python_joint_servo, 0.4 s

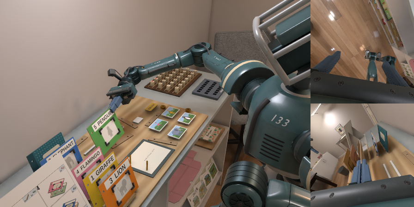R joints 57 89 -75 83 -3 59 -77, 473 -428 179, 57 79 -23, 67 -61 -42, 1. L joints 140 67 -123 109 -69 97 -142, 393 339 265, 0 0 -100, 0 -100 0, 110. Torso joints 354. Base. Camera 633 662 827, -25 -83 -49, -96 28 2
right.servo_j([0.997, 1.552, -1.313, 1.441, -0.058, 1.024, -1.347])
right.gripper.move(0.001)
left.servo_j([2.437, 1.164, -2.143, 1.896, -1.196, 1.699, -2.479])
left.gripper.move(0.110)
torso.move(0.354)
base.move(0.000, 0.000, 0.000)

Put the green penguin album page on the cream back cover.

right.servo_j([0.950, 1.558, -1.334, 1.385, -0.116, 1.333, -0.951])
right.gripper.move(0.000)
left.servo_j([2.438, 1.164, -2.143, 1.897, -1.196, 1.699, -2.478])
